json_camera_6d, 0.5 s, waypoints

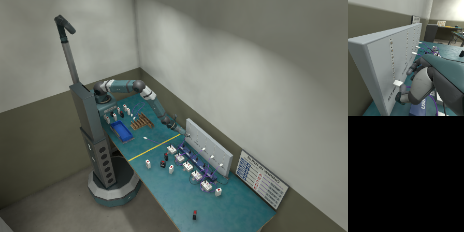R 111 156 2101, 51 38 78, 60 49 -63, 18, tips 17 23 106, 17 70 108, 6 43 74. Base. Camera 1617, 1 -76 -65
{"arm": {"position": [0.111, 0.156, 2.101], "rotation": [0.618, -0.786, -0.021, 0.602, 0.490, -0.630], "gripper": 0.018, "thumb": [0.017, 0.023, 0.106], "index": [0.017, 0.070, 0.108], "middle": [0.006, 0.043, 0.074]}, "base": [0.000, 0.000, 0.000]}

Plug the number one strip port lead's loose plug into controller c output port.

{"arm": {"position": [0.104, 0.113, 2.048], "rotation": [0.610, -0.788, 0.087, 0.646, 0.431, -0.630], "gripper": 0.019, "thumb": [0.017, 0.023, 0.106], "index": [0.017, 0.070, 0.108], "middle": [0.006, 0.043, 0.074]}, "base": [0.000, 0.000, 0.000]}
